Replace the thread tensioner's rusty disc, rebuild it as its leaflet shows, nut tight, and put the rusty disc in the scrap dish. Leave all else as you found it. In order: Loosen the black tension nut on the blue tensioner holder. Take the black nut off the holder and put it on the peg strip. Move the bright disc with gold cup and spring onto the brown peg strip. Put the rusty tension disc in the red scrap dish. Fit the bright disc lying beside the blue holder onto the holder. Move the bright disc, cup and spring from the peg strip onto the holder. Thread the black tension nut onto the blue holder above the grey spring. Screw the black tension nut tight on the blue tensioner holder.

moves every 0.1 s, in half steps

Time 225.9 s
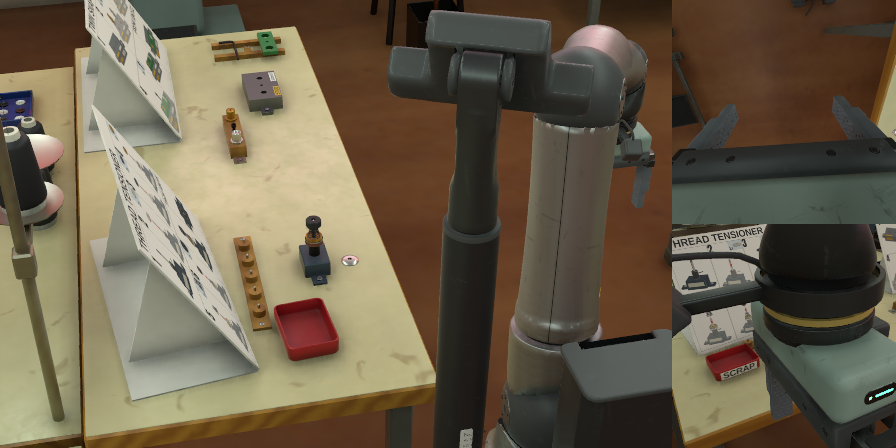C535 R590737594500600500402500480110e559645516

hold
R492500502500506500500
R479502506500516500460
R458504513500534500460
R435506521500552500460
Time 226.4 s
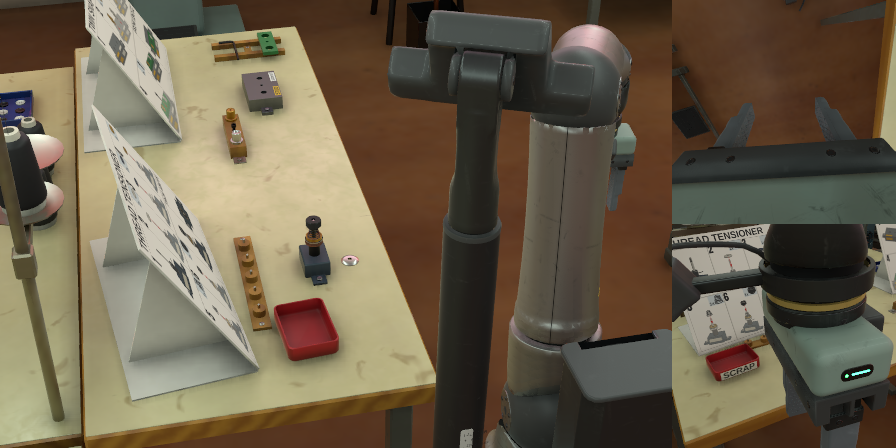C535 R583737597500600500400500500068e558645516

R416510528500566500469
R405510531500574500500
R400510530500578500500
R400510530501582502500
R401510532501582502500
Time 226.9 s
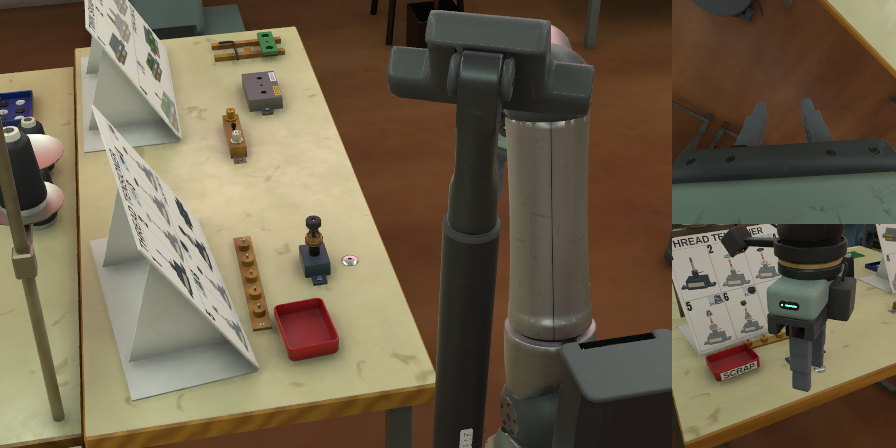C535 R556740605500600500426500567039e552646521

R401510532500580500500
R399510533500580500500
R401508532502580499500
R401508532502580499500
R400510530501580502500
